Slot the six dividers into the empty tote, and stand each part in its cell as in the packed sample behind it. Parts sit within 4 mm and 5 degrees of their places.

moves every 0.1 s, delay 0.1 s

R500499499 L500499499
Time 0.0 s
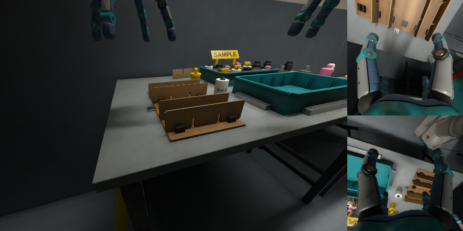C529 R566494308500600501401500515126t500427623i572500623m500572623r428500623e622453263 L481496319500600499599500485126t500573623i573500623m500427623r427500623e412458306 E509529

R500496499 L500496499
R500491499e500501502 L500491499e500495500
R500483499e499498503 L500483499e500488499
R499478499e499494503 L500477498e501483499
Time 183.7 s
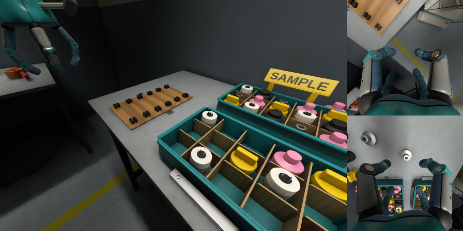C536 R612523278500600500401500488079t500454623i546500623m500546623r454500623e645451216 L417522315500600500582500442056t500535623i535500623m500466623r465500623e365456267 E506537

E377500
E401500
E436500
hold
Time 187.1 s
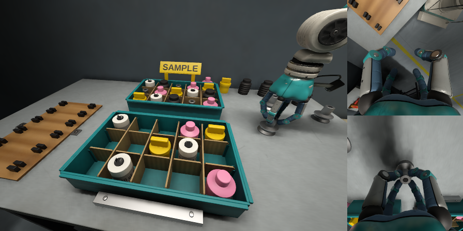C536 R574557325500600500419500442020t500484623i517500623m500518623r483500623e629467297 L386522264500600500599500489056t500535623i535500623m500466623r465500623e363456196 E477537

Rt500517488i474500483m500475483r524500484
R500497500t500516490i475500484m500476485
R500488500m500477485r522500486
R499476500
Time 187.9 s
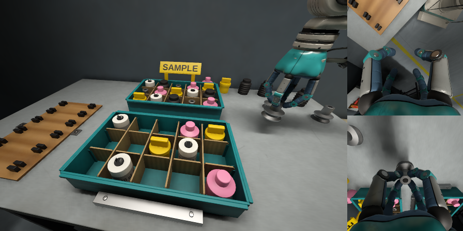C536 R566540324500600500419500442018t500485622i516500622m500516622r485500622e628461297 L386521264500600500599500489056t500535623i535500623m500466623r465500623e363456197 E477537

R439486490t500522485i467500475m500468476r530500477e464518539
R436492489e457521541
R436495487e449523539
R436496487e444521535
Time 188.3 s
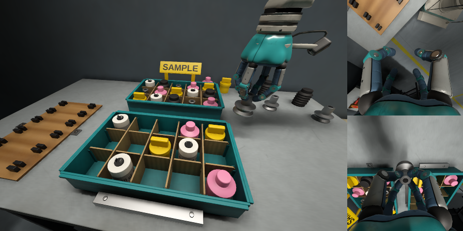C536 R539536319500600500419500441017t500486621i515500622m500516622r485500621e610470313 L386522264500600500599500489056t500535623i535500623m500466623r465500623e363456196 E477537

R436496488e439516530
R436497488
R436497487
R436497487
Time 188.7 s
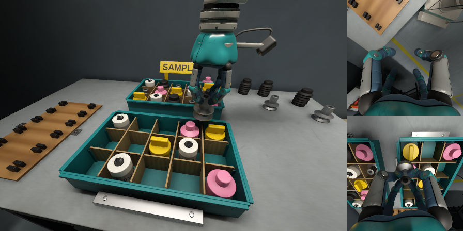C536 R512535314500600500419500442017t500486621i515500622m500516622r485500621e583476324 L386521264500600500599500489056t500535623i535500623m500466623r465500623e363456196 E477537

R437497487
R437497488
R437497488
R439498488
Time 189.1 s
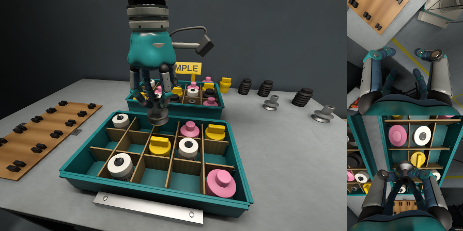C536 R484534309500600500419500442017t500486621i515500622m500516622r485500621e555478324 L386521264500600500599500489056t500535623i535500623m500466623r465500623e363456196 E477537

R446500488
R455502490
R466504493
R477506495
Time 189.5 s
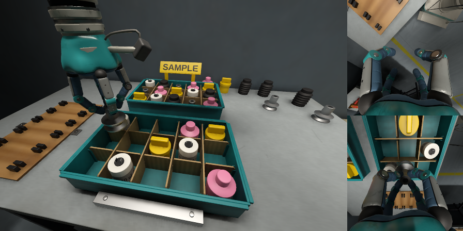C536 R464536305500600500419500442017t500486621i515500622m500516622r485500621e535480318 L386521264500600500599500489056t500535623i535500623m500466623r465500623e363456196 E477537

R488505497
R495503498i467499474m501468476r530499478
hold
R500499499501500500500
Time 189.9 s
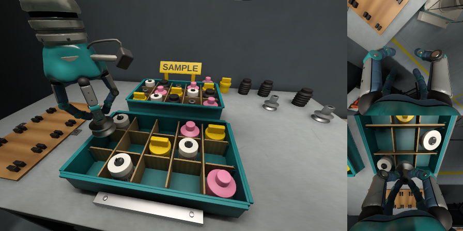C536 R460538304500600500419500442017t500486621i515500622m500516622r485500621e531481316 L386521264500600500599500489056t500535623i535500623m500466623r465500623e363456196 E477537

R501498500
hold
hold
hold
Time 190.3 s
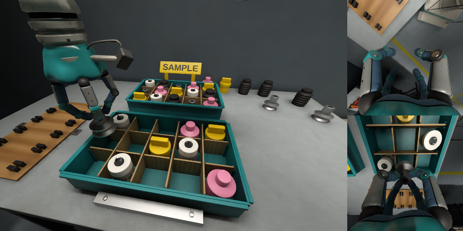C536 R460538304500600500419500442017t500486621i515500622m500516622r485500621e531481316 L386521264500600500599500489056t500535623i535500623m500466623r465500623e363456196 E477537

R502511498i467499474m501468476r529499479
R503523497i467499474m501468476r529499479
R503532497i467499474m501468476r529499479e500515497
R501533499i467499474m501468476r529499479
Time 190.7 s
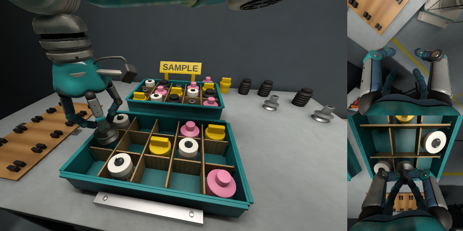C536 R461547304500600500419500442017t500486621i515500622m500516622r485500621e532485315 L386521264500600500599500489056t500535623i535500623m500466623r465500623e363456196 E477537

R500526499i467499474m501468476r529499479
R500515498i467499474m501468476r529499479
R501506499i467499474m501468476r529499479
Ri467499474m501468476r529499479
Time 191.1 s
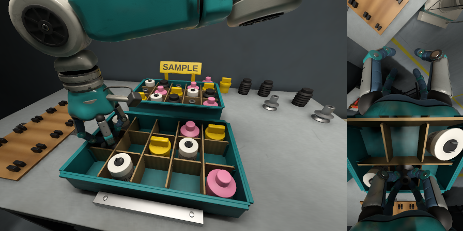C536 R461555304500600500419500442017t500486621i515500622m500516622r485500621e532489314 L386521264500600500599500489056t500535623i535500623m500466623r465500623e363456196 E477537

Ri467499474m502468476r529499479
Ri467499474m502468476r529499479
Ri467499474m502468476r529499479
Ri467499474m502468476r529499479
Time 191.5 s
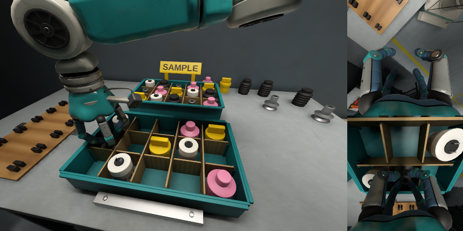C536 R461555304500600500419500442017t500486621i515500622m500516622r485500621e532489314 L386521264500600500599500489056t500535623i535500623m500466623r465500623e363456196 E477537

Ri467499474m502468476r529499479
R500499499i467499474m502468476r529499479
Rt500517489i474499482m501475483r523499485
R500500499t500506497i490500495m501490496r509500496
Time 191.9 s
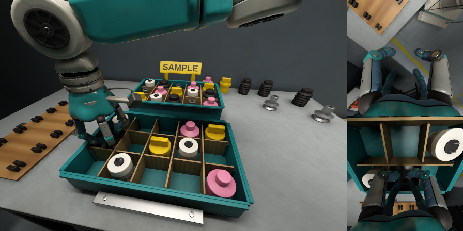C536 R461555304500600500419500442017t500486621i515500622m500516622r485500621e531489314 L386521264500600500599500489056t500535623i535500623m500466623r465500623e363456196 E477537

Rt500499500i501500500m500501500r499500500
R500500499
hold
hold
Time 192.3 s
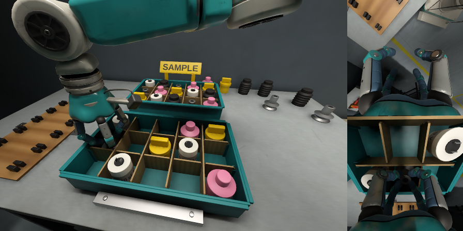C536 R461556304500600500419500442022t500483622i518500622m500519623r482500622e531490314 L386521264500600500599500489056t500535623i535500623m500466623r465500623e363456196 E477537

hold
R500485500t500491500i509500500m500508500r492500500
R504472501t500479500i520500500m500520500r480500500
R521467508t500471500i528500500m500527500r471500500
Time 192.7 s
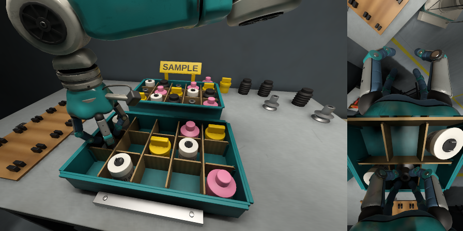C536 R461550304500600500419500441038t500474622i525500622m500526623r476500622e532487315 L386521264500600500599500489056t500535623i535500623m500466623r465500623e363456196 E477537

R540470515t500479501r478500501
R554478521i512500500m500512500
R561488523
R564494524e564492512
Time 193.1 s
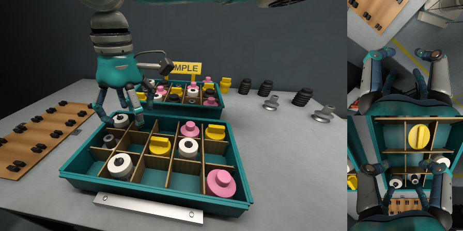C536 R482541312500600501419500442079t500454623i545500623m500546623r454500623e554482324 L386521264500600500599500489056t500535623i535500623m500466623r465500623e363456196 E477537

R564496524e563491506
R563498524e562491500
R563499524e561489495
R563498524
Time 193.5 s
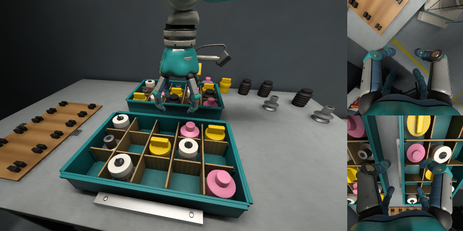C536 R510541323500600501419500442079t500454623i546500623m500546623r454500623e581478324 L386522264500600500599500489056t500535623i535500623m500466623r465500623e363456196 E477537

R564498524
R564498524
R564499524
R563498524
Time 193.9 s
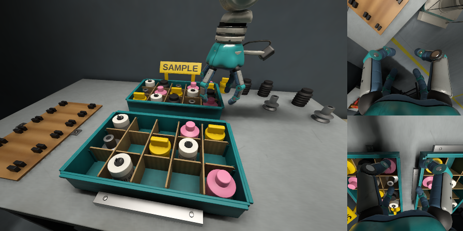C536 R537541334500600500419500441079t500454623i546500623m500546623r454500623e606472316 L386522264500600500599500489056t500535623i535500623m500466623r465500623e363456196 E477537

R563498525
R564498524
R564498524
R563499524
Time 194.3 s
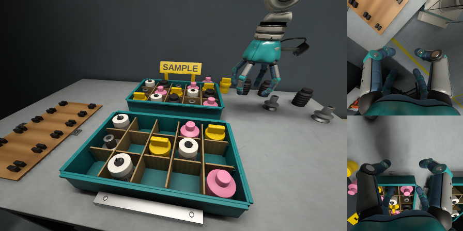C536 R565540345500600501419500442079t500454623i546500623m500546623r454500623e621466305 L386522264500600500599500489056t500535623i535500623m500466623r465500623e363456196 E477537

R562500523
R557501521499500500500
R550503519e507494491
R539505515
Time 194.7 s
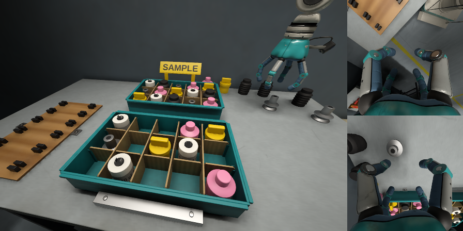C536 R589541355499600500419499442079t500454623i546500623m500546623r454500623e627463299 L386521264500600500599500489056t500535623i535500623m500466623r465500623e363456196 E477537

R528506511
R516506505
R507505501
hold
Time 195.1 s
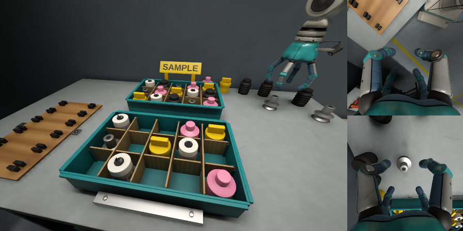C536 R597544358499600500419499442079t500454623i546500623m500546623r454500623e628464298 L386521264500600500599500489056t500535623i535500623m500466623r465500623e363456196 E477537

hold
hold
R500499500
hold
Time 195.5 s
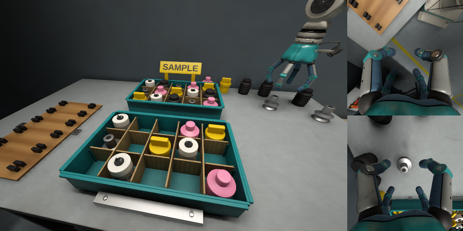C536 R597544358500600500419500442079t500454623i546500623m500546623r454500623e628464298 L386521264500600500599500489056t500535623i535500623m500466623r465500623e363456196 E477537

hold
hold
R498509501t500508500i491500500m500491500r508500500
R495520503t500512500i488500500m500488500r512500500
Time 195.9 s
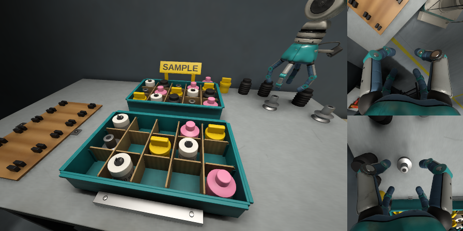C536 R597546358500600500419500442076t500455623i544500623m500545623r455500623e627465299 L386521264500600500599500489056t500535623i535500623m500466623r465500623e363456196 E477537

R497524502t500512500i488500500m500488500r512500500
R499522500t500512500i488500500m500488500r512500500
R500516499t500512500i488500500m500488500r512500500
R501509499t500513500i488500500m500488500r512500500
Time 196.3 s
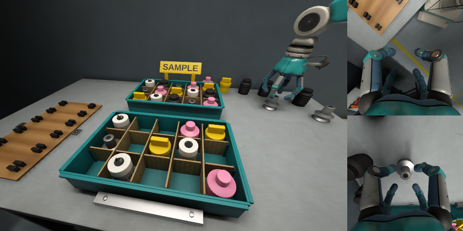C536 R596555359500600500419500442045t500471623i529500623m500530623r470500623e625470301 L386521264500600500599500489056t500535623i535500623m500466623r465500623e363456196 E477537

R500504500t500513500i488500500m500488500r512500500
Rt500513500i488500500m500488500r513500500
Rt500506500i489500500m500489500r511500500
Rt500500499i494500500m500494500r506500500
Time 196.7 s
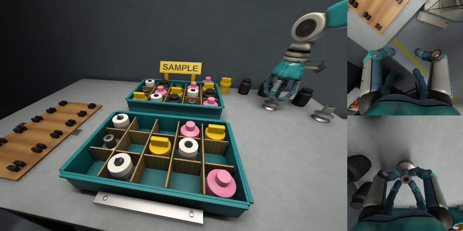C536 R596557359500600500419500442021t500484624i518500624m500518624r483500624e625471301 L386521264500600500599500489056t500535623i535500623m500466623r465500623e363456196 E477537

Rt500508496i491500495m500490495r508500495
Rt500519489i477500485m500477485r522500485
Rt500527483i466500473m500466474r533500474
Rt500522487i471500480m500470480r528500481
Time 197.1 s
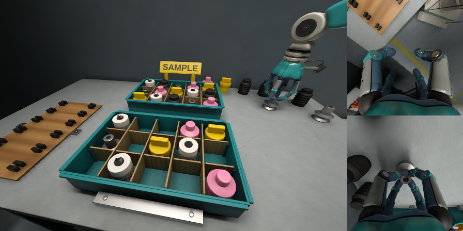C536 R596557359500600500419500442017t500486623i516500623m500517623r485500622e625471301 L386521264500600500599500489056t500535623i535500623m500466623r465500623e363456196 E477537

R500496499t500520488i473500482m500472482r526500483
R500487499
R499475499
R489464495
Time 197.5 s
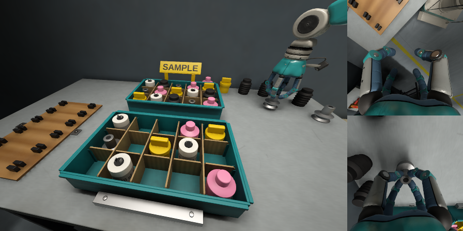C536 R595552359500600500419500442017t500486623i516500623m500517623r485500622e626468300 L386521264500600500599500489056t500535623i535500623m500466623r465500623e363456196 E477537

R477459489t500521487i471500481m500471480r527500482
R459466483t500523485i468500477m500468476r530500478
R446478477t500526483i466500474m500465473r533500475
R440488474t500527481i465500471m500464471r534500473e488499513
